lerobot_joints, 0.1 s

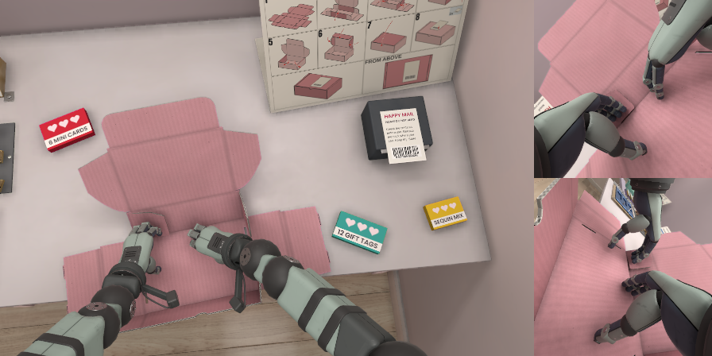R joints 103 18 47 81 13 -11 -76, 568 -28 814, 2 3 -100, 49 87 3, 80, tips 13 -8 103, 17 85 105, 4 85 105, -10 86 102. L joints 122 -5 15 100 11 18 12, 573 85 827, 6 -14 -99, -100 -3 -6, 59, tips 13 -3 105, 18 -75 106, 3 -75 105, -10 -76 102. Torso joints 685. Base. Camera 453 -122 1785, 26 -2 -97, -6 -100 1
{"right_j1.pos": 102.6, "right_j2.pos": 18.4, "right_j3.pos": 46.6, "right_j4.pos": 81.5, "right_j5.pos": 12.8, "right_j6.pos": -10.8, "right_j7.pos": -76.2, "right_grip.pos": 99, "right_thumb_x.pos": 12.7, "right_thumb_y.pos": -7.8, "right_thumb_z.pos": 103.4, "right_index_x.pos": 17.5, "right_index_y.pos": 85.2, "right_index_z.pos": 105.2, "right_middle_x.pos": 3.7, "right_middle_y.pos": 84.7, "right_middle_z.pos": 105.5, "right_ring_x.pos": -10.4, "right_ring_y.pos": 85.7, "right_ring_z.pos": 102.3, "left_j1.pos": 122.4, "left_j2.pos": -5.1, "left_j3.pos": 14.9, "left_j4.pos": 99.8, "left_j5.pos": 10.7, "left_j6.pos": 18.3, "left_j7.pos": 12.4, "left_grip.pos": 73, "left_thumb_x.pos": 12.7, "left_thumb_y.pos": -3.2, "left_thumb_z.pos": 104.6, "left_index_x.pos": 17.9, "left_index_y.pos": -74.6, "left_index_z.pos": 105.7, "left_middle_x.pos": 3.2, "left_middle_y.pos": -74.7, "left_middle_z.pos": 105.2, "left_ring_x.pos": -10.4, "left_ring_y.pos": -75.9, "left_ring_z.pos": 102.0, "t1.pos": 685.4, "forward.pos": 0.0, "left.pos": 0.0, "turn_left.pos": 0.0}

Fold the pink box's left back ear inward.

{"right_j1.pos": 101.5, "right_j2.pos": 17.9, "right_j3.pos": 45.9, "right_j4.pos": 80.6, "right_j5.pos": 13.3, "right_j6.pos": -11.5, "right_j7.pos": -76.4, "right_grip.pos": 81, "right_thumb_x.pos": 11.0, "right_thumb_y.pos": -2.6, "right_thumb_z.pos": 104.4, "right_index_x.pos": 17.1, "right_index_y.pos": 85.8, "right_index_z.pos": 105.3, "right_middle_x.pos": 5.1, "right_middle_y.pos": 71.6, "right_middle_z.pos": 107.1, "right_ring_x.pos": -10.3, "right_ring_y.pos": 85.6, "right_ring_z.pos": 102.3, "left_j1.pos": 123.2, "left_j2.pos": -4.8, "left_j3.pos": 14.9, "left_j4.pos": 100.0, "left_j5.pos": 10.5, "left_j6.pos": 17.8, "left_j7.pos": 12.1, "left_grip.pos": 74, "left_thumb_x.pos": 12.8, "left_thumb_y.pos": -2.3, "left_thumb_z.pos": 104.6, "left_index_x.pos": 17.4, "left_index_y.pos": -75.4, "left_index_z.pos": 105.8, "left_middle_x.pos": 3.4, "left_middle_y.pos": -75.6, "left_middle_z.pos": 104.9, "left_ring_x.pos": -10.3, "left_ring_y.pos": -75.4, "left_ring_z.pos": 102.7, "t1.pos": 684.8, "forward.pos": 0.1, "left.pos": 0.0, "turn_left.pos": 0.0}
